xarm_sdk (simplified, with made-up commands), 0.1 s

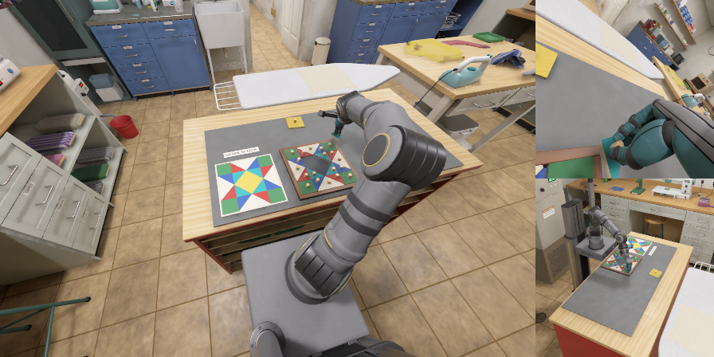R 518 -286 77, 3 -2 -100, 72 -69 4, 7, tips 12 28 105, 18 47 106, 3 49 105. Base. Head -14 54. Camera 10 140 573, 56 -14 -81, -25 -97 0
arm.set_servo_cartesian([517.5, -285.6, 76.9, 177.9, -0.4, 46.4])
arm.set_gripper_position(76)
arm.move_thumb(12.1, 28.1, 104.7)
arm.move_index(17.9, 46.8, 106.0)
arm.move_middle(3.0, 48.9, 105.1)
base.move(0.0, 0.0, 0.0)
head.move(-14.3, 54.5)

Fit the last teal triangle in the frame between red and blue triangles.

arm.set_servo_cartesian([483.0, -216.0, 75.1, 178.3, -0.1, 42.1])
arm.set_gripper_position(0)
arm.move_thumb(12.5, 31.2, 103.9)
arm.move_index(17.2, 44.3, 104.5)
arm.move_middle(3.1, 48.3, 104.8)
base.move(-0.1, 0.0, 0.0)
